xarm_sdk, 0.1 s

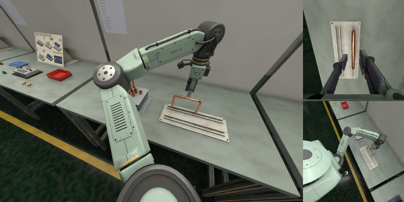R 668 -115 171, 0 0 -100, 98 -20 0, 34. Base. Camera 237 13 492, 71 11 -70, 16 -99 0
arm.set_servo_cartesian([667.9, -115.0, 170.8, -179.8, 0.0, 78.7])
arm.set_gripper_position(238)
base.move(0.0, 0.0, 0.0)

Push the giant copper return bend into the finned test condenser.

arm.set_servo_cartesian([667.3, -115.1, 161.5, -179.8, 0.0, 78.7])
base.move(-0.1, -0.1, 0.0)
